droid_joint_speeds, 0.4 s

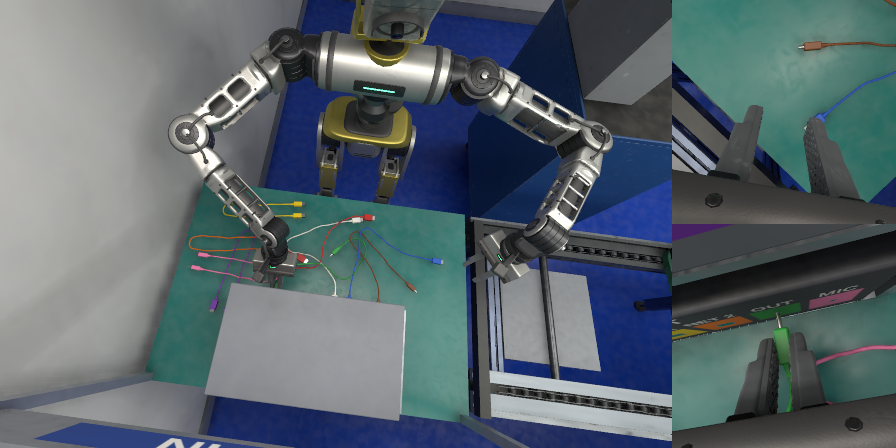R joints 77 43 -105 95 49 -54 70, 537 -199 54, 47 1 -88, 2 -100 0, 11. L joints 60 73 -59 106 91 -77 -25, 444 314 191, 19 -28 -94, -82 -57 0, 34. Torso joints 455. Base. Camera 667 -42 971, -35 -1 -94, -14 99 4

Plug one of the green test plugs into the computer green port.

[0.00, -0.13, 0.04, -0.28, 0.15, 0.07, -0.19, 1.00, 0.00, -0.02, 0.00, -0.02, 0.00, -0.01, 0.00, 0.69, 0.000, 0.000, 0.000, 0.000]
